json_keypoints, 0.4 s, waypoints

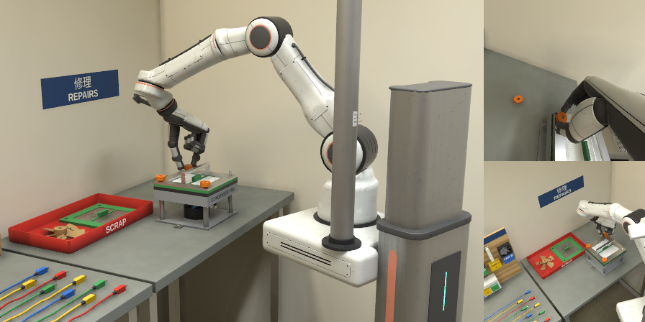R 655 84 148, 1 0 -100, -2 -100 0, 13, tips 21 44 176, 22 92 178, 9 64 89, -14 59 80, -31 60 72. Base. Camera -953 1188 605, 75 -62 -23, -64 -77 0
{"arm": {"points": [654.3, 83.7, 267.8, 655.7, 100.3, 147.8, 654.9, 67.4, 147.7], "thumb": [21.0, 43.8, 176.5], "index": [21.7, 91.9, 178.1], "middle": [9.3, 64.1, 89.4], "ring": [-14.0, 59.3, 79.8], "little": [-31.2, 59.6, 72.4]}, "base": [0.0, 0.0, 0.000]}

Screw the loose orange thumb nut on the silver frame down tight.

{"arm": {"points": [655.8, 83.7, 274.1, 656.9, 109.1, 154.2, 656.2, 58.8, 154.1], "thumb": [20.9, 31.1, 176.5], "index": [20.8, 104.3, 177.7], "middle": [9.3, 63.5, 96.5], "ring": [-13.9, 57.8, 85.3], "little": [-30.7, 58.1, 77.9]}, "base": [-0.2, 0.1, 0.000]}
